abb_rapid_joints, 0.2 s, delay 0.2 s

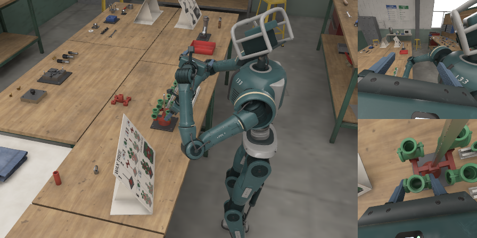R joints 59 36 -82 111 -150 84 82, 490 -122 103, 54 -6 -84, -11 -99 0, 58. L joints 65 33 -13 117 -52 71 -25, 310 74 587, -20 -98 -7, -95 21 -22, 110. Torso joints 500. Base. Camera 206 1471 1283, 11 -79 -60, -99 -15 1
T_ROB_R: MoveAbsJ [59.3,35.5,-82.4,111.0,-149.5,83.9,82.2], vmax, fine, tool0;
T_ROB_R: g_MoveTo 58.0;
T_ROB_L: MoveAbsJ [64.8,33.2,-13.2,117.1,-52.5,71.1,-25.2], vmax, fine, tool0;
T_ROB_L: g_MoveTo 110.0;
Set_torso [499.9];
Set_base [0.0,0.0,0.0];

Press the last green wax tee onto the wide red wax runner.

T_ROB_R: MoveAbsJ [57.6,33.2,-86.1,109.3,-157.2,85.1,84.2], vmax, fine, tool0;
T_ROB_R: g_MoveTo 48.4;
T_ROB_L: MoveAbsJ [64.8,33.0,-13.4,116.6,-52.5,71.3,-25.5], vmax, fine, tool0;
Set_base [-0.1,0.0,0.0];
